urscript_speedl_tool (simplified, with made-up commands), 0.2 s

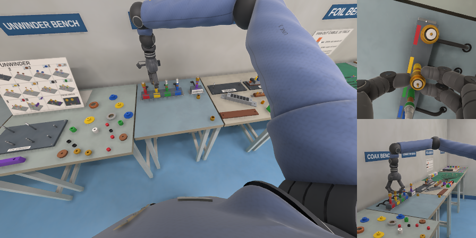R -156 461 685, 0 100 -1, -34 0 94, 14, tips 0 -20 158, 15 16 160, -15 16 160. Base. Camera 562, 0 77 64, 100 0 0

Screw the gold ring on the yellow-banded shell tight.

speedl(in_tool([0.006, -0.001, -0.002, 0.00, 0.00, -0.02]), a=5)
rq_move(226)
set_thumb([0.000, -0.020, 0.006])
set_index([0.000, 0.023, 0.003])
set_middle([0.000, 0.021, 0.003])
set_base([0.000, 0.000, 0.00])
